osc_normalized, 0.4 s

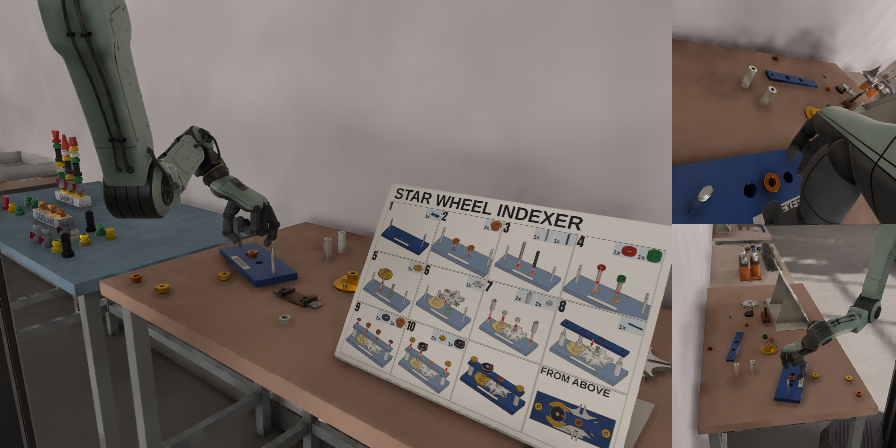R 427 338 60, 0 0 -100, 70 -72 0, 40, tips 20 16 139, 20 97 141, 8 52 91, -13 48 79. Base. Camera 7 -821 442, 47 84 -27, 87 -49 -1

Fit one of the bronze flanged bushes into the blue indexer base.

[0.000, 0.000, 0.000, 0.000, 0.000, 0.000, -0.96, -0.013, -0.159, 0.038, 0.058, 0.157, 0.031, 0.000, 0.410, 0.343, 0.000, 0.000, 0.000, 0.000, 0.000, 0.000]
